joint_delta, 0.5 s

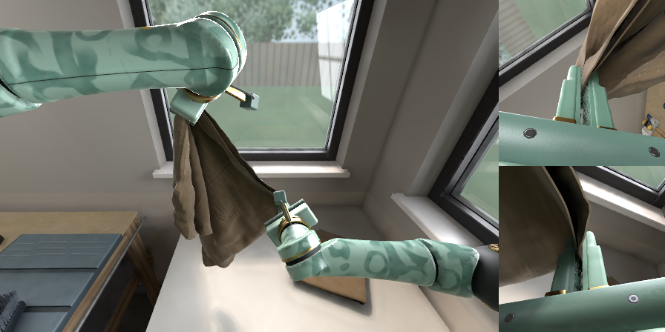R joints 66 31 -89 114 24 -99 85, 538 -94 413, 96 1 -29, 18 -81 55, 4. L joints 119 20 -94 97 100 -125 5, 549 120 686, 81 34 -48, -59 46 -66, 4. Torso joints 630. Base. Head 0 30. Camera 104 0 793, 86 0 -50, 0 -100 0

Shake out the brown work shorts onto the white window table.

R587575496560640548326502 L477573515563501542537496 B500500500
